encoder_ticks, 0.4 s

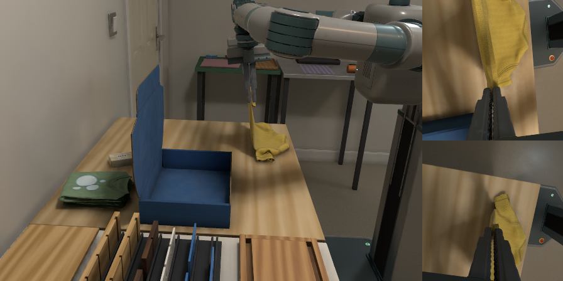R joints 92 30 -81 111 -78 100 -8, 508 -105 200, -13 -1 -99, -99 0 13, 5. L joints 98 33 -90 113 105 -93 -10, 506 120 201, -13 0 -99, -99 0 13, 3. Torso joints 698. Base. Camera 581 1382 557, 4 -93 -37, -100 -5 3
3090,2393,1121,3315,1162,3181,1962,5,3166,2423,1022,3329,3246,994,1936,3,698,0,0,2048

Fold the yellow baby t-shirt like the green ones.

3060,2385,1100,3267,1099,3161,1911,7,3139,2413,995,3279,3192,1019,1891,0,699,0,0,2048
